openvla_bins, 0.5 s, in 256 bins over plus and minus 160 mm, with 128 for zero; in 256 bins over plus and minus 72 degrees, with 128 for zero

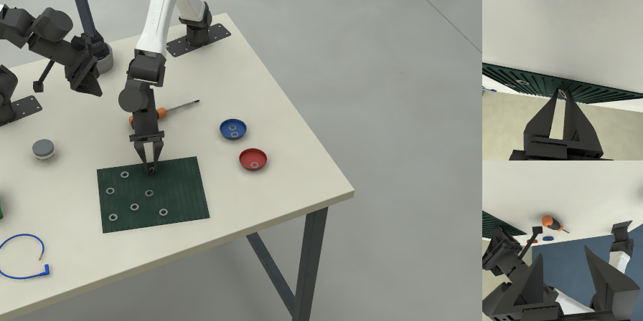R -365 -193 1900, 77 33 55, -22 -66 71, 75. L -221 21 1850, 12 99 7, 98 -13 16, 16. Camera 1398, 2 -68 -74

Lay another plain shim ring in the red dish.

128 128 128 128 128 128 255 128 128 128 127 128 128 90
